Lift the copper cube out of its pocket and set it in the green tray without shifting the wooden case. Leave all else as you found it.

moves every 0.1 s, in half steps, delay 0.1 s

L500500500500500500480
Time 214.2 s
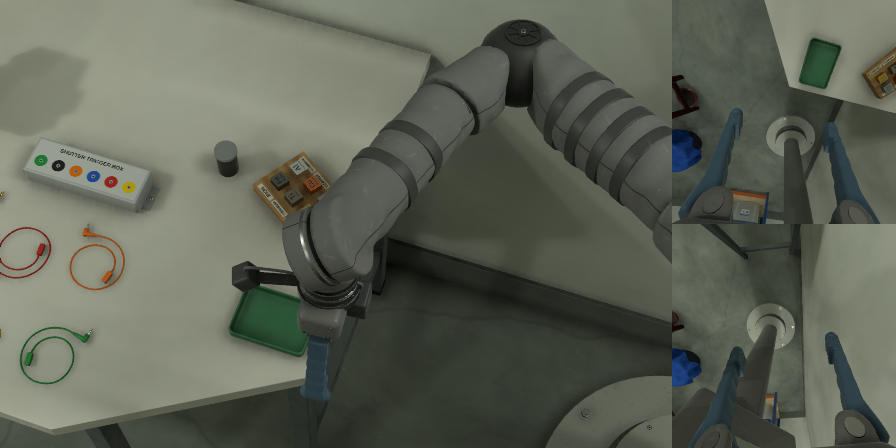C562 R603776447500600500525500597124e668662429 L495815378500600500525500597124e549759441

L500506515499504498500
L497514540498510496460
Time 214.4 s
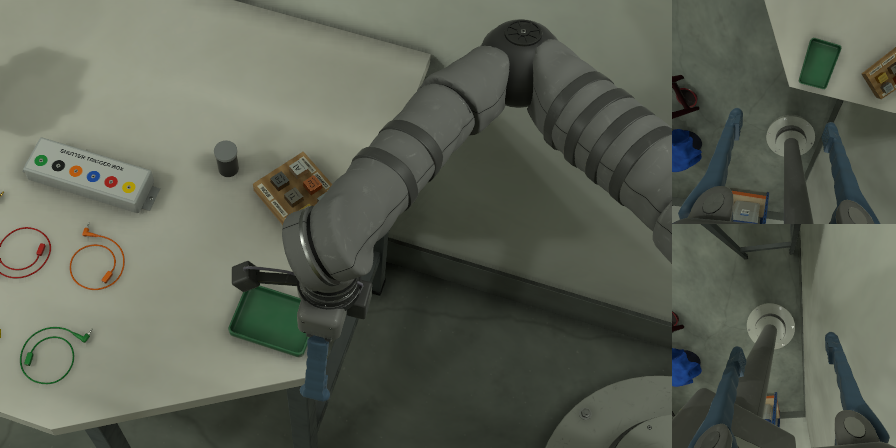C562 R603776447500600500525500597124e668662429 L495815379500600500526500597124e549759442

L496522575495516493460
L493528604494522491460
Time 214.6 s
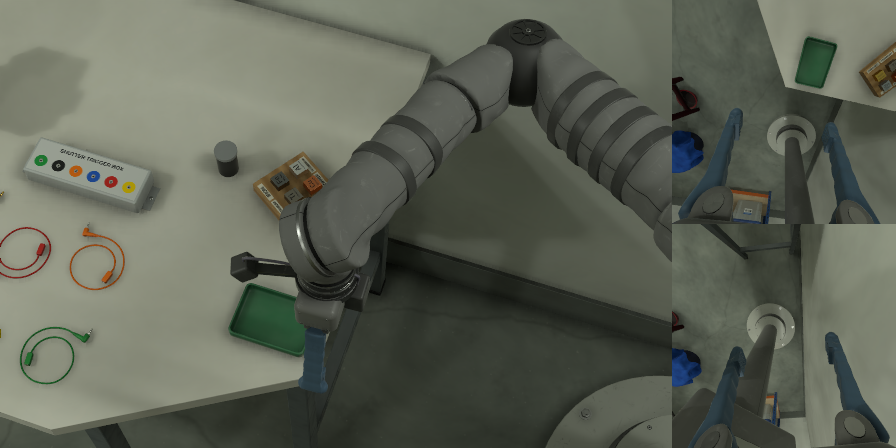C562 R603776447500600500525500597124e668662429 L494817385502600499530501595115e552761443

L492532624492524490460
L492532630492526490460
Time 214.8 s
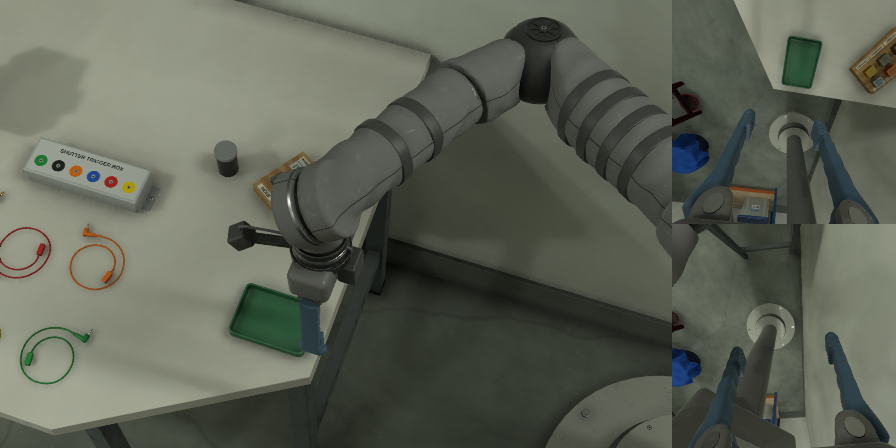C562 R603776447500600500525500597124e668662429 L493819396505600496537502593084e558764446

L491530633493526492460
L493530632493526492460
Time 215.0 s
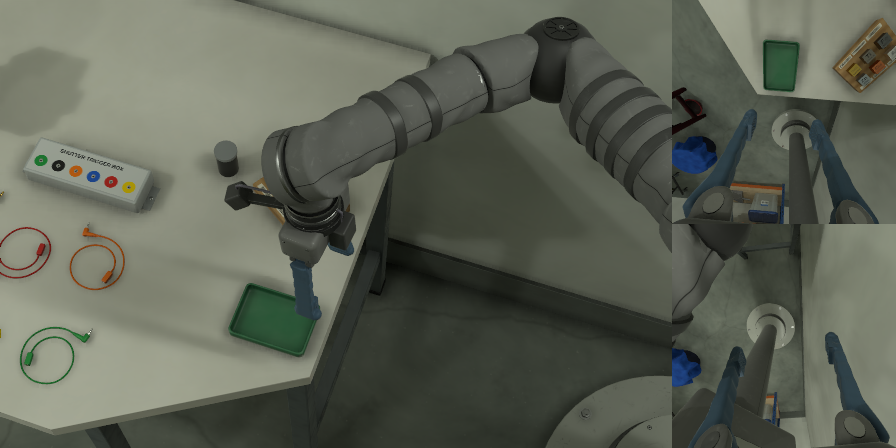C562 R603776447500600500525500597124e668662429 L492822408508599492545503589083e563766448

L491530633493526492460e530510510
L491532633493526492460
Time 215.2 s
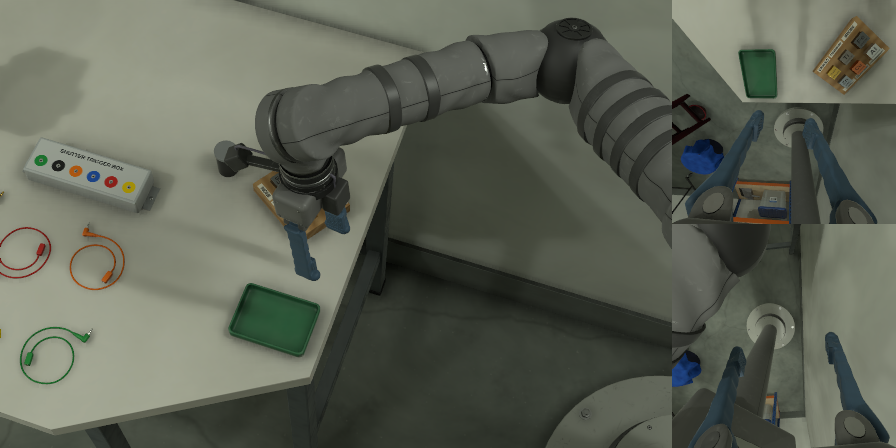C562 R603776447500600500525500597124e668662429 L492825420510599488552505585044e566768449

L491536631493528492477
L491542627491530493500
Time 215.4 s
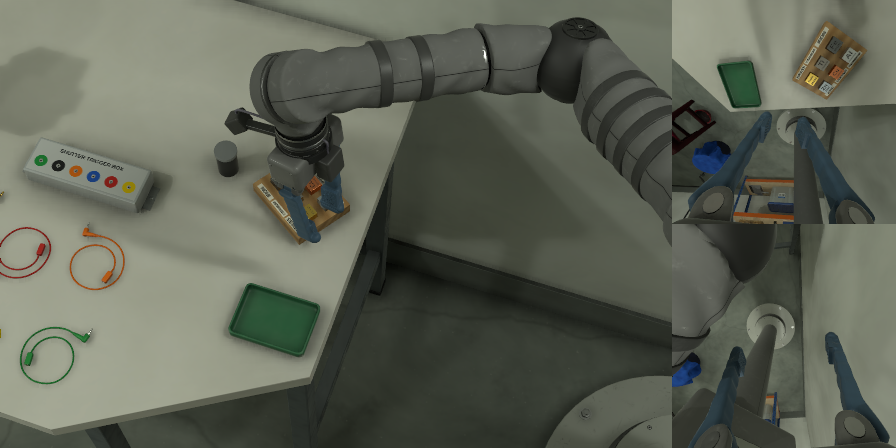C562 R603776447500600500525500597124e668662429 L491828432512598484560506580021e566769449

L492548613489532494500
L493554594489532494500
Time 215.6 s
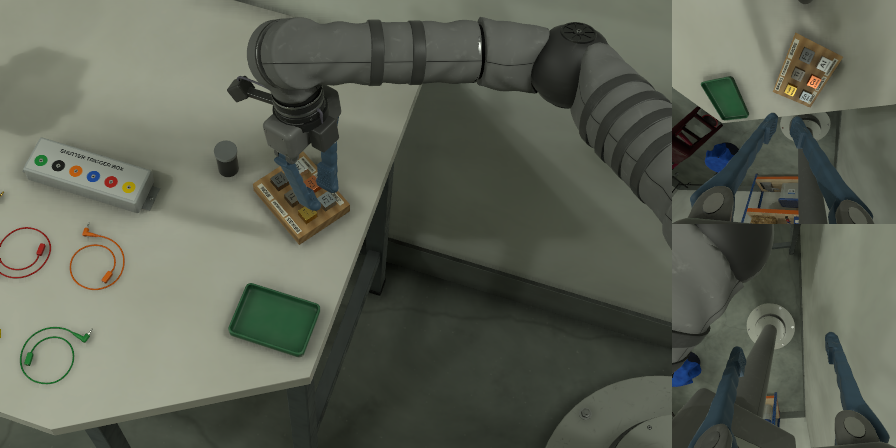C562 R603776447500600500525500597124e669662429 L490832443512597479567507573021e565770447

L493554563491530495500
L495548536494524496500
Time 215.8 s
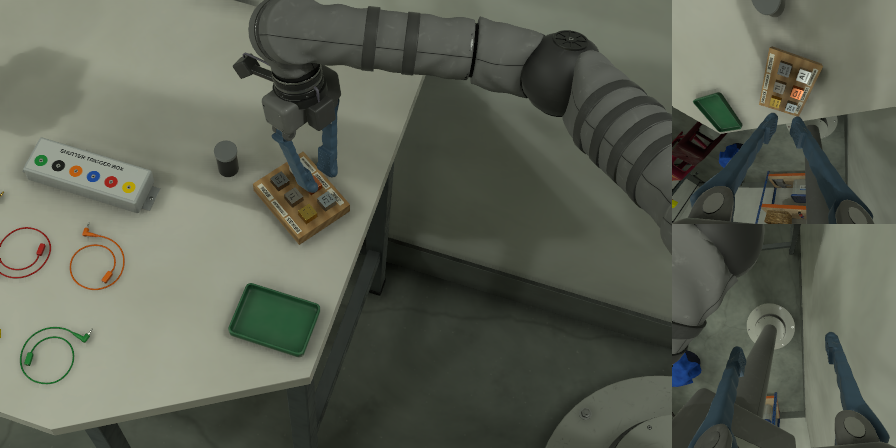C562 R603776447500600500525500597124e669662429 L490837450512596474575508566021e562772445

L497536514497516497500
L498520505
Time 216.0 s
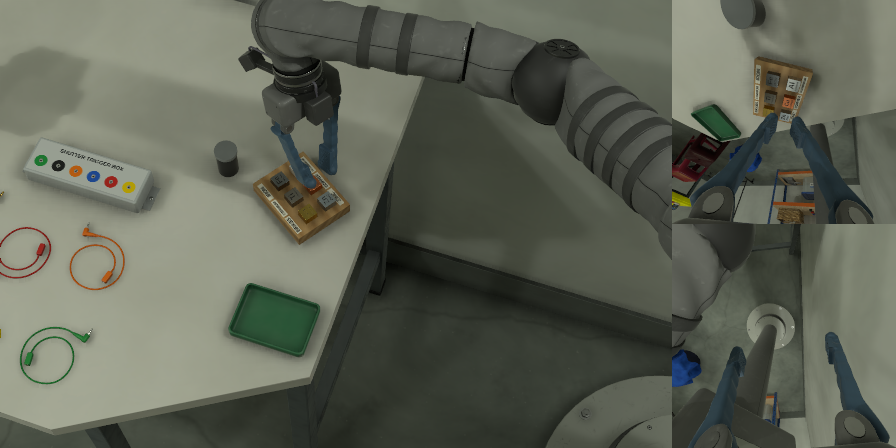C562 R603776447500600500525500597124e669662429 L489841452512595471579509561021e560774444

hold
L497502499
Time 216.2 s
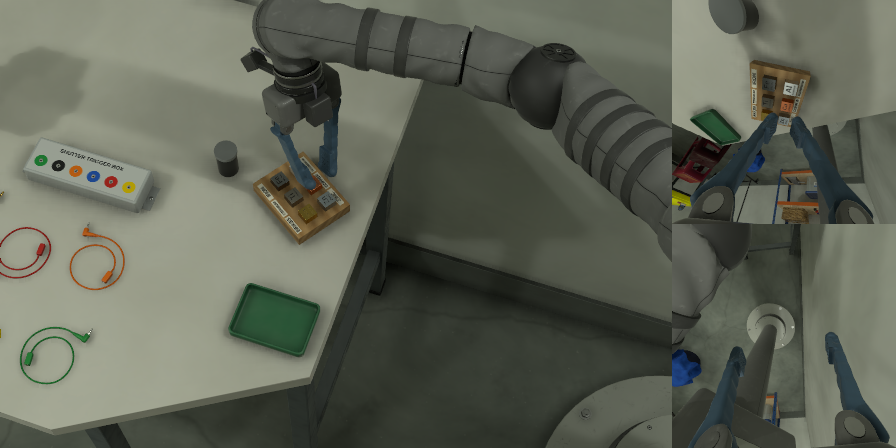C562 R603776447500600500525500597124e669662429 L489842452512595471579508560021e560774444

L499502498501500502500
hold
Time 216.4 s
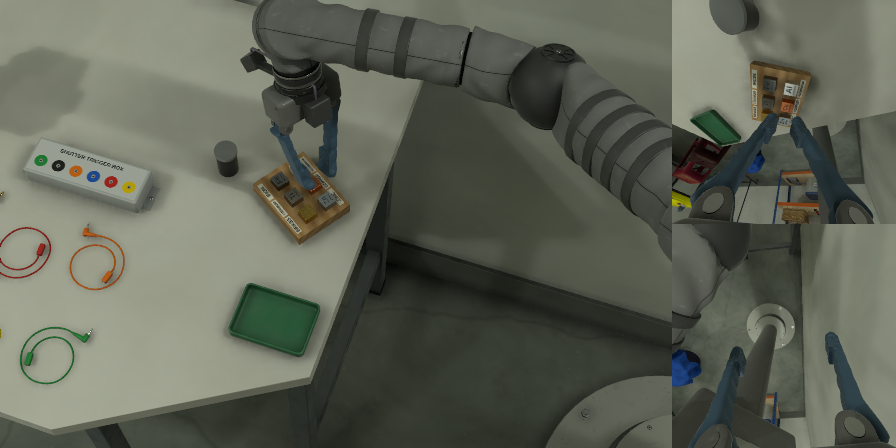C562 R603776447500600500525500597124e668662429 L489842452512595471579509560021e560774444

L500500500
hold
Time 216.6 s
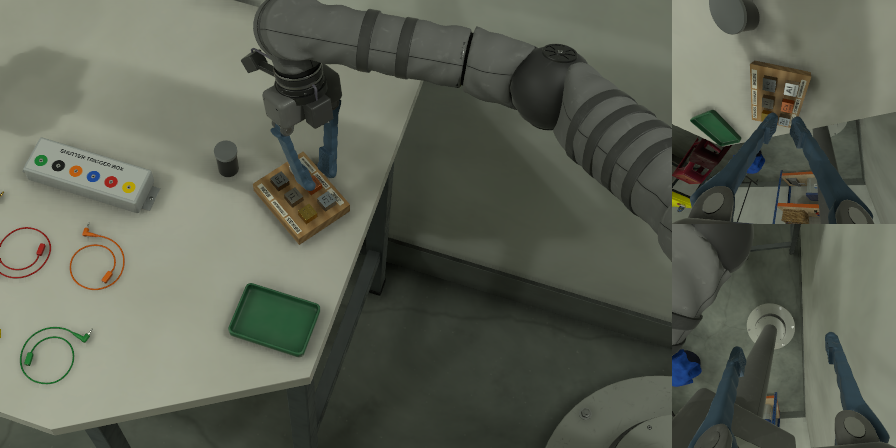C562 R603776447500600500525500597124e668662429 L489842452511595471579509560021e561774444

L500508500
L500520500
L499530498
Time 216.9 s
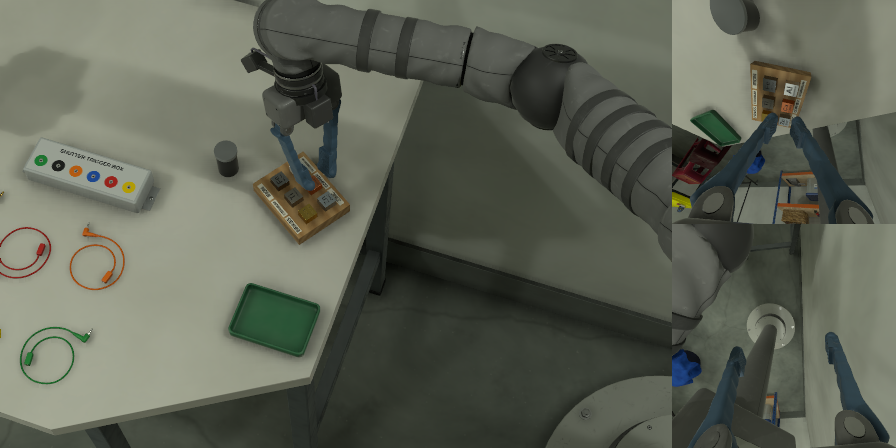C562 R603776447500600500525500597124e668662429 L489843452511595471579509560021e561775443

L499532498
L500528500
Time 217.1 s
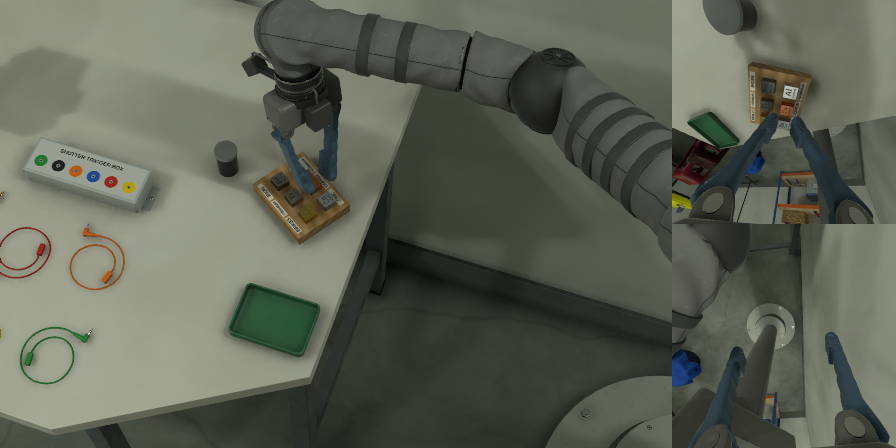C562 R603776447500600500525500597124e668662429 L489846452511595471579509560021e560777442

L501522502
L500516500
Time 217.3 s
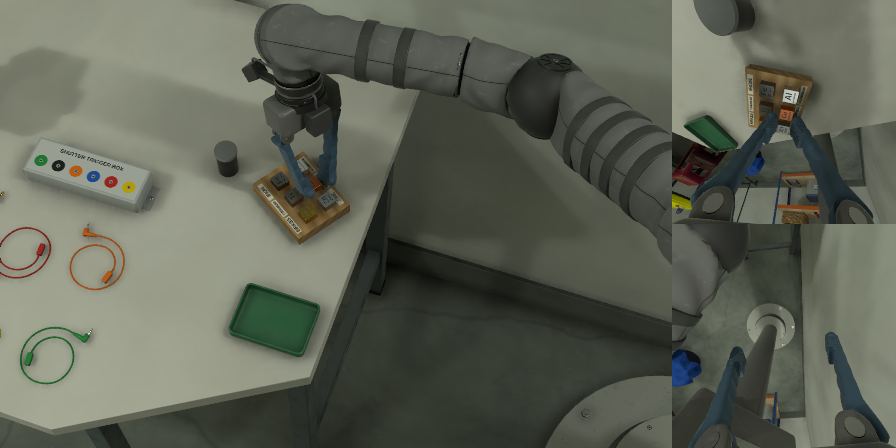C562 R603776447500600500525500597124e668662429 L489849452511595471579509560021e560778442

L500510500
hold
